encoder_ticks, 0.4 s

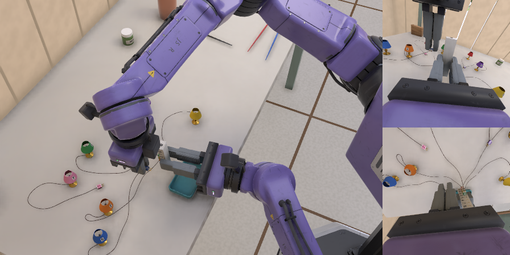R joints -54 140 -126 87 81 106 41, 546 -256 86, -5 -11 -99, -61 -79 12, 7. L joints 51 -5 99 93 -46 64 63, 486 -262 71, 80 -59 -3, -59 -80 11, 19. Torso joints 590. Camera 590 196 774, -20 -58 -79, -94 33 -1
1429,3646,619,3038,2966,3252,2516,7,2628,1995,3175,3102,1523,2778,2770,19,590

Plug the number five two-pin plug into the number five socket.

1455,3594,607,3086,2956,3259,2509,0,2628,1995,3174,3102,1523,2779,2770,0,590
